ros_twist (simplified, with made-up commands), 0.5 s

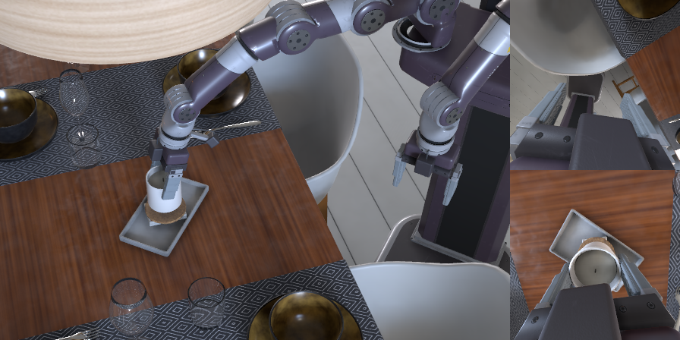R 520 -597 119, 18 -17 -97, -66 -75 1, 77. L 412 -47 282, 0 0 -100, 0 -100 0, 94. Camera 1584 157 1530, -61 -30 -73, -46 89 2

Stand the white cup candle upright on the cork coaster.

right_twist: {linear: {x: 0.000, y: 0.002, z: -0.028}, angular: {x: 0.00, y: -0.02, z: 0.00}}
right_gripper: {position: 0.071}
left_twist: {linear: {x: 0.000, y: 0.000, z: 0.000}, angular: {x: 0.00, y: 0.00, z: 0.00}}
left_gripper: {position: 0.094}
